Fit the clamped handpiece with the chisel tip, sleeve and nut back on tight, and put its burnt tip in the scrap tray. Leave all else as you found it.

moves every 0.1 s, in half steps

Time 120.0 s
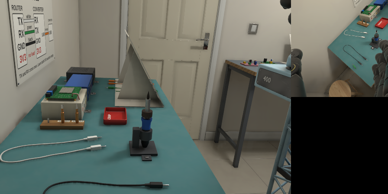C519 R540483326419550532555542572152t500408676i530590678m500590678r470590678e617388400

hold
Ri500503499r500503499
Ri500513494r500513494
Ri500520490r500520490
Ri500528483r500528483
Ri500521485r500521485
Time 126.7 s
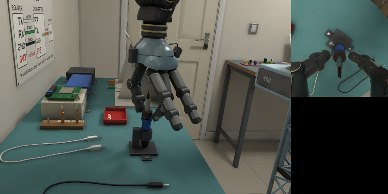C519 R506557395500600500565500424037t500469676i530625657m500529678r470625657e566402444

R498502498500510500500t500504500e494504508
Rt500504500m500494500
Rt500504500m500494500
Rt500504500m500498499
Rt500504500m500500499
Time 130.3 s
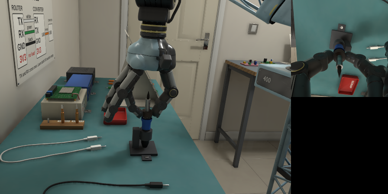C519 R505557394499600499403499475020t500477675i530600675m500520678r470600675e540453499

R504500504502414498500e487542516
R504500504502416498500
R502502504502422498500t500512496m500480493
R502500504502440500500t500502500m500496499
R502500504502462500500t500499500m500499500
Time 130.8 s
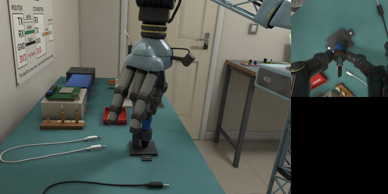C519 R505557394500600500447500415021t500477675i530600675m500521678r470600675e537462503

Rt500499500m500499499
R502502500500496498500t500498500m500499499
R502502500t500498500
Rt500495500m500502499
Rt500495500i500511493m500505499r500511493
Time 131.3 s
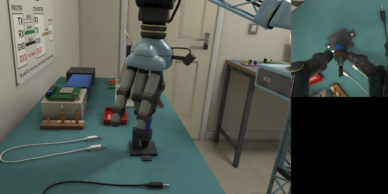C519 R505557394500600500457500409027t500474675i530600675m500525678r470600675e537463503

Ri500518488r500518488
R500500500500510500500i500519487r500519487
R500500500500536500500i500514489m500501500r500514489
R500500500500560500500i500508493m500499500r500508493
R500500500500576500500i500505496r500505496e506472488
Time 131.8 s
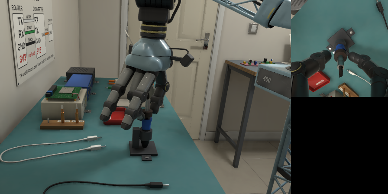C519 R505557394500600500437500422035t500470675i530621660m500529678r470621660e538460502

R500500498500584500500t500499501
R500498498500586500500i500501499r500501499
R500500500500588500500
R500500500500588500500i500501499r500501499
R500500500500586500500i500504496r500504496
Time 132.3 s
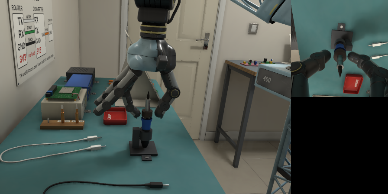C519 R505557394500600501400501491035t500469676i530621660m500528678r470621660e540450497

R500498498500586502500
R500498500498586502500e515464482
R498498500498586502500i500503498r500504496
R500500500500588500500
R500500498500590500500
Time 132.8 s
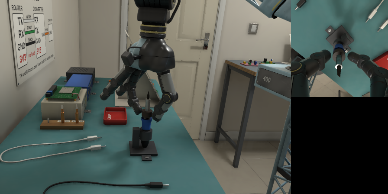C519 R505557394500600500425500566035t500469676i530623658m500528678r470622660e544439491

R500500498500590500500
R500500502498590500500
R500498500498590502500
R500498500500590502500
R500498500500590500500
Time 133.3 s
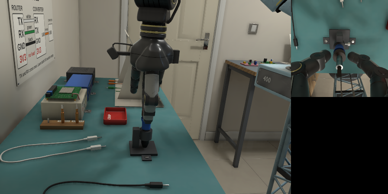C519 R505557394500600500500500600035t500469676i530625657m500528678r470622660e549427482

R500500500500592500500
R500500500500594500500
R500500498500594500500
R500498500500594500500
R500498502500596500500
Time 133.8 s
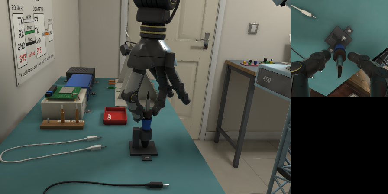C519 R505557394500600500577500564035t500469676i530625657m500528678r470622660e554416470

R500498500500598500500
R500500498500598500500
R500500500500598500500
R500500502500598500500
R500498500500598500500
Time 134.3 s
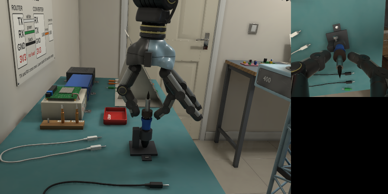C519 R505557394500600500598500478035t500469676i530625657m500528678r470622660e560408457

R500498500500600500500
R500500500500600500500
R500500500500598500500
R500500500500598500500
R500498500500598500500
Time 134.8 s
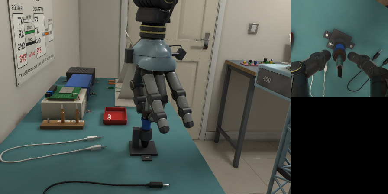C519 R505557394500600500541500409035t500469676i530625657m500528678r470622660e565403444

R502500500500598500500
R500500500500598500500
R500500500500600500500
R500498500500598500500t500502500r500503497
R502498500500580500500t500505500m500497501
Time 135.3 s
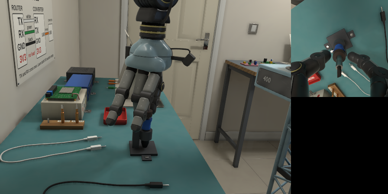C519 R505557394500600500452500412035t500470676i530625657m500528678r470622660e569400433

R502500500500556500500t500506500m500496501e505498484
Rt500506500m500496500
R500500502500500500500t500505500m500494500
R500500500500472500500t500504499i500499501m500494498r500503497
R500500500502448500500t500510496i500494505m500485494r500500499
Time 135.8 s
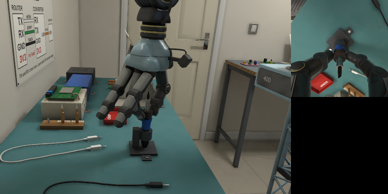C519 R505557394500600500434500425024t500476676i530625657m500523678r470621660e569399432

R498500500502426500500t500514494i500493506m500479491r500496503
R498500500500410500500i500492506m500481492r500494505
R498500502500402500500t500516494i500492506m500479492r500494504
R498498500500400500500t500517493i500492506m500476490r500496503
R500498500500400500500t500518493i500492505m500473489r500497502
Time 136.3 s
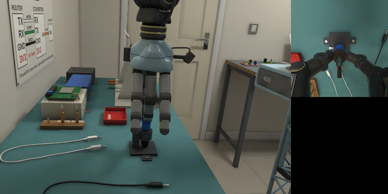C519 R505558394500600501514501401021t500477675i530613666m500521677r470611668e566402441

R498498500500400500500i500492505r500495503e482516551
R498498500500400500500i500492505m500474489r500497502
R498500500500400500500i500492505r500497502
R500498500500400500500t500517494i500492505m500475490r500496502
R500500500500400500500i500493504r500498501
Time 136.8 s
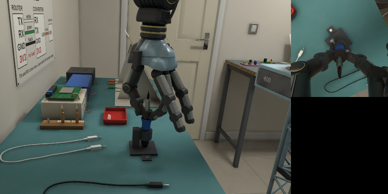C519 R505557394500600500588500452020t500477675i530601674m500521677r470606672e561406454

R500500500500402500500t500516494m500476491r500498501
R500500498500402500500i500498501r500497501
R500500500500402500500t500515494m500477491
R500500500500402500500i500499500m500478491r500497502
R500500500500404500500t500514495m500479492r500495502
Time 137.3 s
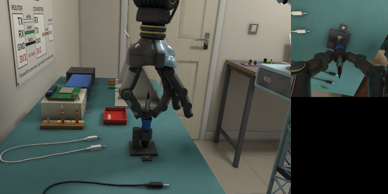C519 R505557394500600500595500532021t500477675i530597676m500521677r470601674e556414467

R500500500500404500500i500499500r500496502
R500500500500404500500i500498500r500498501
R500500500500406500500m500480492r500497501
R500500500500408500500t500513495r500498501
R502500500500410500500
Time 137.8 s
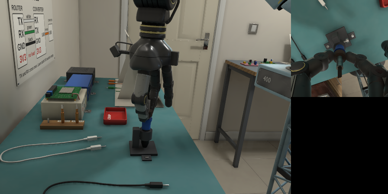C519 R505557394500600500527500596021t500477675i530594676m500521677r470596676e550425480

R502500500500410500500
R500500500500410500500
R500500500500410500500
R502500500500410500500
R500500502500410500500
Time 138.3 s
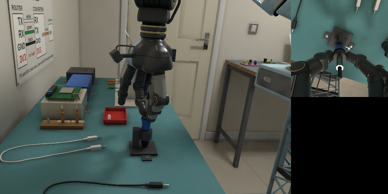C519 R505557394500600500453500588021t500477675i530594676m500521677r470596676e545436489

R500500502500412498500t500514495m500479492r500499500
R500500502500412498500
R500500500500412500500
R500500502500412500500
R500500502500414500500
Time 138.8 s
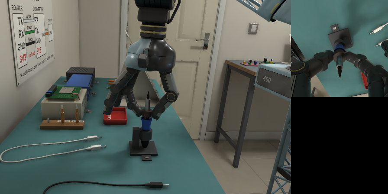C519 R505557394500600500402500517021t500477676i530594676m500521677r470595676e541448496

R500500502502414500500
R500500500502412500500
R500500500500412500500e487544518
R500500502500414498500
R500500502500416500500
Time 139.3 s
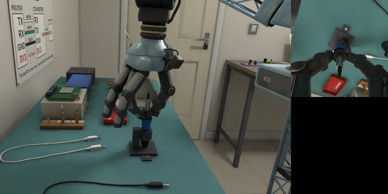C519 R505557394500600500419500441021t500477676i530594676m500521677r470595676e538459501

R500500500502416500500t500513495m500481493
R500500502502430500500t500506498m500491497
R500502500502448500500t500499500m500499500
R500500500500470500500m500501500
Rt500499500
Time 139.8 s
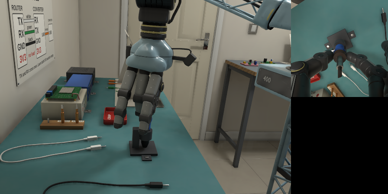C519 R505557394500600500463500407024t500476676i530594676m500523678r470595676e536465503

Rt500499500
Rt500497500i500504498m500501500r500504498
Rt500494500i500509496m500505500r500509496
Ri500519490m500506500r500517491
Ri500517490m500503500r500516490
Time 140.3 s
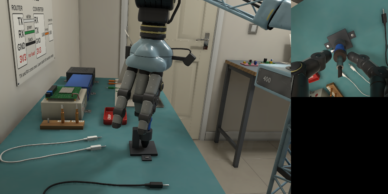C519 R505557394500600500464500407034t500471676i530608670m500528678r470607670e536465503

R500500500500510500500i500515490r500515490
R500500500500534500500i500512491r500513490e502494500
R500500500500560500500i500509493r500510492
R500500500500576500500i500506495
R500500500500582500500i500504497r500503497
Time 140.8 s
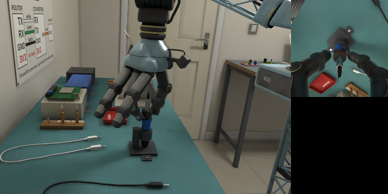C519 R505557394500600500426500433035t500470676i530623658m500528678r470623658e537461502

R500498500500584500500
R500498498500584500500r500501499
R502500500500584500500
R500500500498586502500e512468488
R500500500498588500500
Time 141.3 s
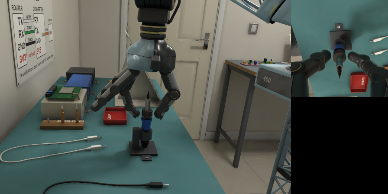C519 R505557394500600500400500506035t500470676i530625657m500528678r470625657e540451497

R500498500498588500500
R500498500500588500500
R502500500500588500500
R500500500500588502500
R500500500500586502500
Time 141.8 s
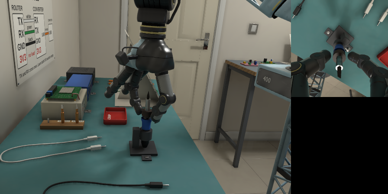C519 R505557394500600500437500577035t500470676i530625657m500528678r470624657e544439491

R500498500500586500500
R500498500498588500500
R500498500500590500500
R500498500500590500500
R498500498500590502500
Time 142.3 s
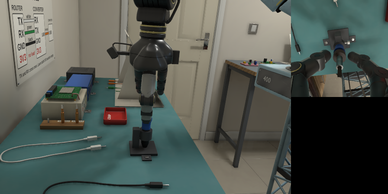C519 R505557394500600500515500599035t500470676i530625657m500528678r470624657e548428483

R500500500500590502500
R502498500500592500500
R500498500500594500500
R498500500500594500500
R498500500500596500500
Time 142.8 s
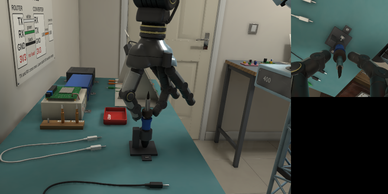C519 R505557394500600500585500552035t500470676i530625657m500528678r470624657e554417471

R500498500500596500500
R500498500500596500500
R500500500500598502500
R500500500500600502500
R502498500500600500500
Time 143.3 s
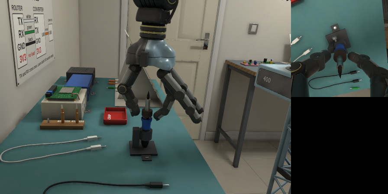C519 R505557394500600500593500464035t500470676i530625657m500528678r470624657e560408457

R500498502500600500500
R500500500500600500500
R500498500500600500500
R500498500500600500500
R500498502500600500500
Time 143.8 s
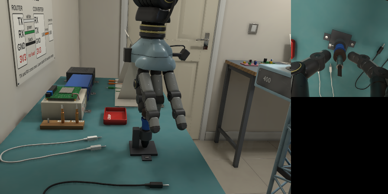C519 R505557394500600500526500403035t500470676i530625657m500528678r470624657e565403445

R502500500500598500500
R502500500500598500500
R502500500500600500500
R500500500500594502500t500502500m500498500
R500498498500572502500t500505500m500495500
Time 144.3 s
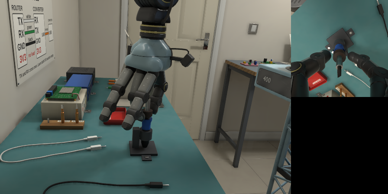C519 R505557394500600500441500419034t500470676i530625657m500527678r470624657e569400434

R500500500500544500500
R500500502500514500500t500505500m500495500
R500500500500488500500t500505500m500496500
R500498500500462500500t500503499i500499501m500495498r500499501
R500500500500440500500t500510497i500496503m500483494r500494505
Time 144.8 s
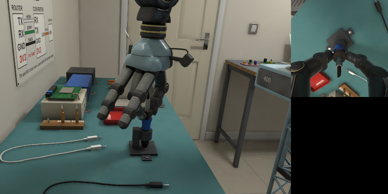C519 R505557394500600500446500416023t500475676i530624657m500522678r470624657e569400433

R500500502500420500500t500517493i500493506m500473488r500493506
R500500500500406500500t500519492i500493506m500473488r500492506e483510543
R500500502500400500500i500492506m500473488r500492506
R498498502500400500500t500518493i500492506m500474489r500492506
R500498500502402500500i500492506r500492505
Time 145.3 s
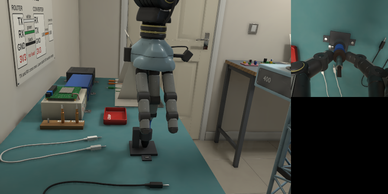C519 R505557394500600500530500405020t500477675i530613667m500520677r470612667e565402443

R498500500502402500500i500492505m500473489r500492505
R498500500500400500500r500492505
R498498500500400500500i500497502r500492505
R498500500500400500500t500517494i500495503m500474489r500492504
R500500500500400500500t500516494r500493503
